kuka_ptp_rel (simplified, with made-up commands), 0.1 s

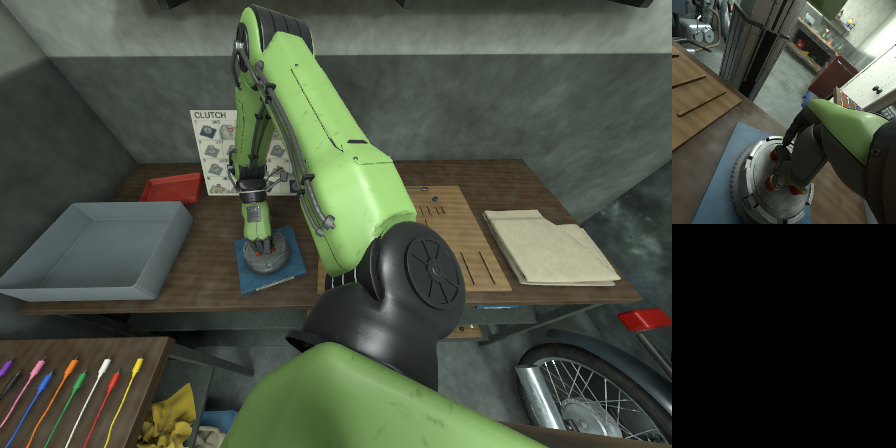R joints -61 141 93 56 29, 389 -304 95, -2 4 -100, -52 85 4, 0, tips 18 35 106, 19 56 108, 7 44 71, -10 40 63. Torso joints 735. Base. Head -66 52. Camera 80 -69 633, 25 -56 -79, -91 -41 0

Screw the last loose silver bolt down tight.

PTP_REL {A1 0.00, A2 -0.06, A3 -0.02, A4 0.02, A5 -0.05}
